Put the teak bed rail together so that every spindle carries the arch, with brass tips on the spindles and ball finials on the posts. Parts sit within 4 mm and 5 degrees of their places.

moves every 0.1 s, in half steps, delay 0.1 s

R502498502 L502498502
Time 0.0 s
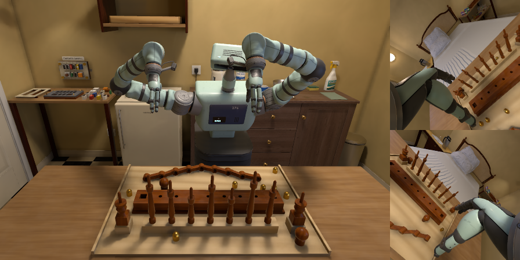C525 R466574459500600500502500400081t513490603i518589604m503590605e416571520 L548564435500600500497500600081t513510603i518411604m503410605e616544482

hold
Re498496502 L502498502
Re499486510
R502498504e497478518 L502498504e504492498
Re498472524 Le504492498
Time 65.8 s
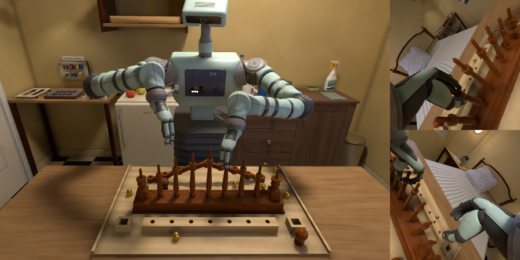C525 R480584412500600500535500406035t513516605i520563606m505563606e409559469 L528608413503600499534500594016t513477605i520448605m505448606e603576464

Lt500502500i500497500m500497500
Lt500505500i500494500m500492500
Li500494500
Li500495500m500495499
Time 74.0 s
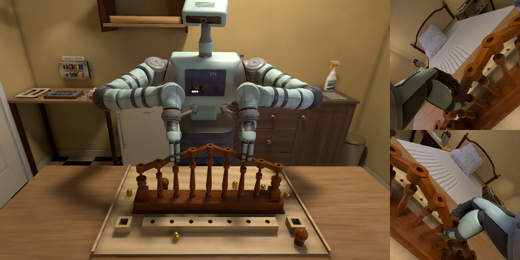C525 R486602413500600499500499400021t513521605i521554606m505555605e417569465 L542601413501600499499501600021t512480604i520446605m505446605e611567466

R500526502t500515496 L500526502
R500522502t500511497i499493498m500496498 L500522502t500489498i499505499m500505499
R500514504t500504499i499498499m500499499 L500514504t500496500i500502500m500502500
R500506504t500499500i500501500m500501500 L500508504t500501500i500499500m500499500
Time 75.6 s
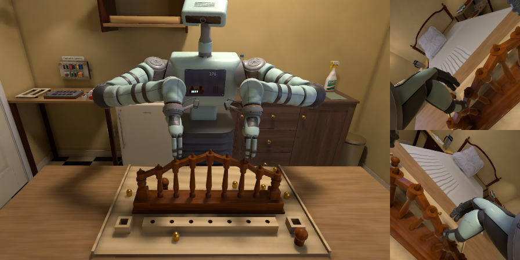C525 R488596413501600499504499400030t513518605i520560606m505560605e419566464 L545598415501600499501501600034t512484604i520438605m505438605e614565468

R588460524500484500500e564486470 L573538545500510500500
R596482528500484500500e572494471 L571556548502512500500
R598496528500482500500 L565560550502512500500
R596506528500482500500 L560558554500512500500
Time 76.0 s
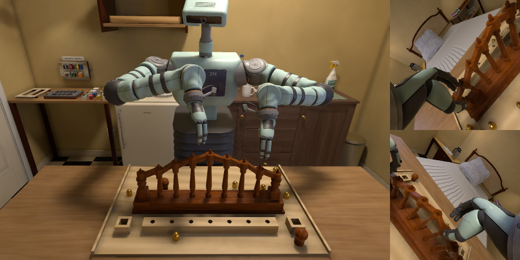C525 R509587418500600499518499402029t513518605i520560606m505560605e431561458 L562605425500600499511501599034t512484604i520438605m505438605e629568481

R594512528500484500500 L556556561500512500500
R592516530500484500500 L552556567502510500500
R592520528500482498500 L550554569502510500500
R590528526500482498500 L547552573502512500500
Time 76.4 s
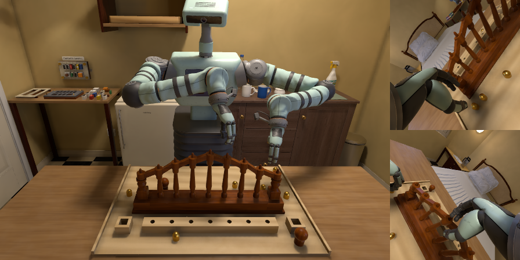C525 R530591424499600500530500405029t513518605i520560606m505560605e448562454 L575619439500600499519501598034t512484604i520438605m505438605e641570500

R588534526500484498500 L545552575500512500500
R584542527500484498500 L543552573500510500500
R580550525500484498500 L541552572502510500500
R572562522500484498500 L536554564502510500500
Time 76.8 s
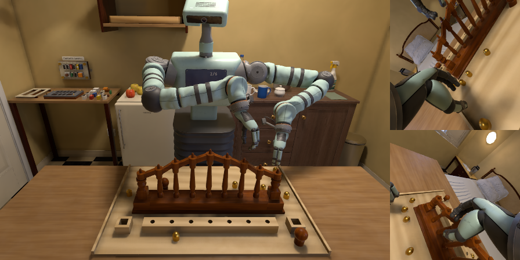C525 R550599429500600500542500409029t513518605i520560606m505560605e465567455 L585631455500600499528501596034t512484604i520438605m505438605e648563518

R563570518498482498500 L527550552500510500500
R553578517498482498500 L516530531
R545584513500484498500
R533590510500484498500
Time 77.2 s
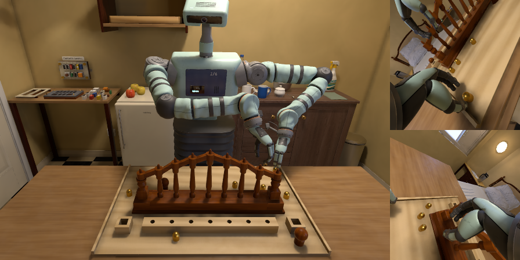C525 R563614433499600500553500415029t513518605i520560606m505560605e476575459 L591640463500600499533501594034t512484604i520438605m505438605e649560526

R522594507500484500500 L496496502
R512588505500484500500e513534519
R504576504500486498500e507514510
R498544502e504502502
